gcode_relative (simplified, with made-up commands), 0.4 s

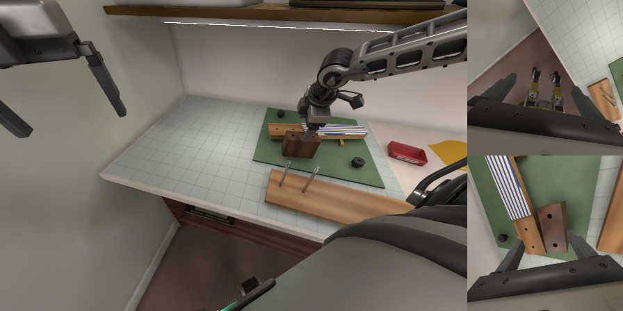R 398 -437 130, 25 -23 -94, -80 49 -33, 85. L 393 91 314, 0 0 -100, 0 -100 0, 110. Base. Camera 112 -35 439, 62 -30 -72, -43 -90 0

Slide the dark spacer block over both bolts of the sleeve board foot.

T1 G91 G1 X-5.6 Y-1.7 Z-35.1 A9.8 B10.6 C0.9 S85.0
